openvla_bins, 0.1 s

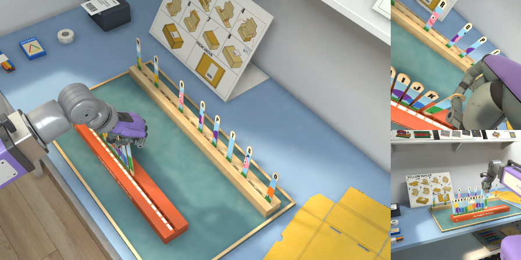R -162 37 1173, -7 69 72, 85 -33 40, 0, tips 17 40 103, 20 51 102, 7 33 70, -8 28 64, -17 31 56. Base. Camera 1101, 4 -64 -77

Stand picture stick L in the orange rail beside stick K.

128 129 129 130 127 129 1 128 128 128 128 128 128 128 128 128 128 128 128 128 128 128 128 128 128
